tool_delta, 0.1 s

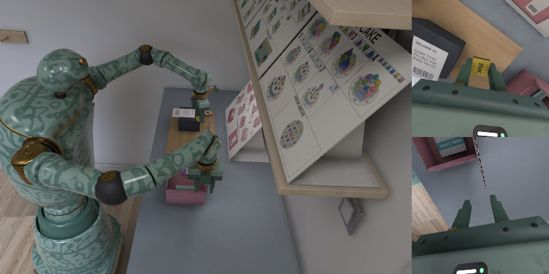R 40 800 716, 1 100 6, 100 -1 -1, 40. L 25 861 1220, 5 100 2, 32 0 -95, 33. Base. Camera 993, 4 62 78, 100 -6 0

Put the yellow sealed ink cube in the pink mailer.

R500500500 L453538499500500509495 B500500500
